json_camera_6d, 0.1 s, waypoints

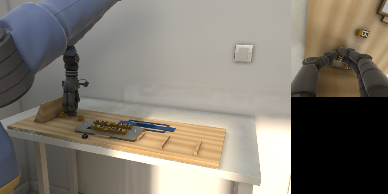R -373 70 1306, -3 98 20, -13 20 -97, 7, tips 0 -17 176, 15 7 177, -15 18 179. Base. Camera 447, 1 -97 -26
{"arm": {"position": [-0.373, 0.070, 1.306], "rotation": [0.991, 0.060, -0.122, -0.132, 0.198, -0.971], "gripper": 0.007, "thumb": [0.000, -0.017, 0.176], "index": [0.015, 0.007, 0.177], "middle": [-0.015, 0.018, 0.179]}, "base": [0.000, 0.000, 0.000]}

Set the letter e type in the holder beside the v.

{"arm": {"position": [-0.373, 0.070, 1.306], "rotation": [0.991, 0.057, -0.124, -0.133, 0.199, -0.971], "gripper": 0.000, "thumb": [0.000, -0.011, 0.174], "index": [0.015, 0.006, 0.176], "middle": [-0.015, 0.009, 0.176]}, "base": [0.000, 0.000, 0.000]}
